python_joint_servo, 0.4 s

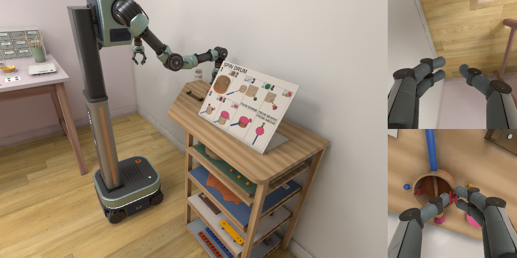R joints 35 9 64 6 -99 -123, 593 -320 970, 0 -2 -100, -48 88 -2, 7, tips 0 -12 145, 12 12 146, -12 13 146. L joints -16 39 130 27 -107 12, 334 369 1011, 5 18 -98, -99 16 -2, 21, tips 0 19 146, 12 -19 147, -12 -19 146. Torso joints 879. Base. Camera -360 -1449 1544, 48 71 -52, 83 -55 3
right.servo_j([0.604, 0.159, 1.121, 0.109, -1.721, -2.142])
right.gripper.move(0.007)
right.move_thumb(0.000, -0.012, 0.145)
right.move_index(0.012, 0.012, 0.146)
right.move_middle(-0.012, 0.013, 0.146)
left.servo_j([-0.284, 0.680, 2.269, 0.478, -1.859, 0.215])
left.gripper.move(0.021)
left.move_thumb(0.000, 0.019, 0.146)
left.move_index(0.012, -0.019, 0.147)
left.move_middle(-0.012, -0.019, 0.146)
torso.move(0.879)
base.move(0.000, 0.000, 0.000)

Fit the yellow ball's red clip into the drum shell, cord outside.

right.servo_j([0.603, 0.157, 1.105, 0.106, -1.705, -2.142])
right.gripper.move(0.000)
right.move_thumb(0.000, -0.004, 0.142)
right.move_index(0.012, 0.006, 0.144)
right.move_middle(-0.012, 0.006, 0.144)
left.move_thumb(0.000, 0.020, 0.146)
left.move_index(0.012, -0.018, 0.147)
left.move_middle(-0.012, -0.018, 0.146)
